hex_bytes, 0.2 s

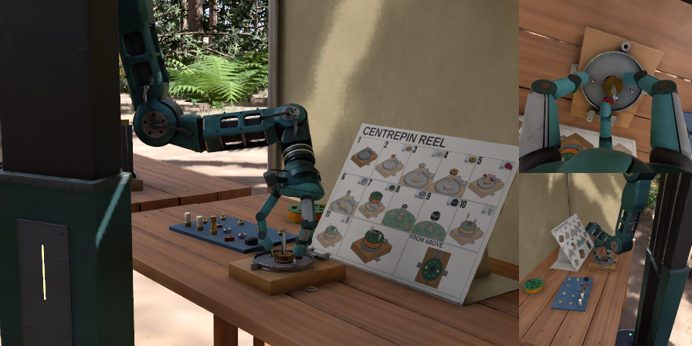R 59 409 1447, -14 97 -19, -37 13 92, 60, tips 0 -38 152, 33 19 152, -33 19 152. Base. Camera 477, 0 18 98, 100 -1 0

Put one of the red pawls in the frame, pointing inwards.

8288577FE7DC8158A7936800800800800800800800800800800800800
